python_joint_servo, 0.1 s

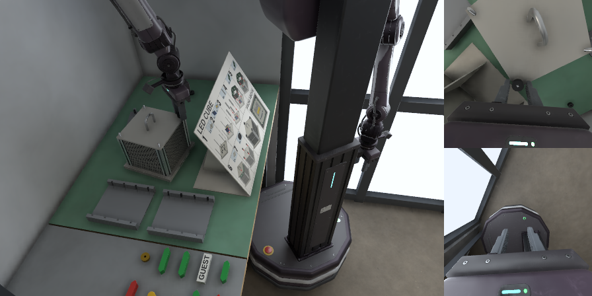R joints -2 16 -128 28 11 -16 -146, -40 -259 591, 0 0 -100, -100 0 0, 40. L joints 2 110 -69 130 -23 -18 -155, 161 407 987, 0 0 -100, 98 18 0, 33. Torso joints 938. Base. Camera -733 555 1724, 66 -21 -72, -38 -92 -8
right.servo_j([-0.028, 0.275, -2.234, 0.482, 0.194, -0.275, -2.548])
right.gripper.move(0.040)
left.servo_j([0.037, 1.917, -1.200, 2.276, -0.408, -0.310, -2.699])
left.gripper.move(0.033)
torso.move(0.938)
base.move(0.000, 0.000, 0.000)

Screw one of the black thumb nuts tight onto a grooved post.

left.servo_j([0.074, 1.914, -1.230, 2.277, -0.419, -0.308, -2.252])
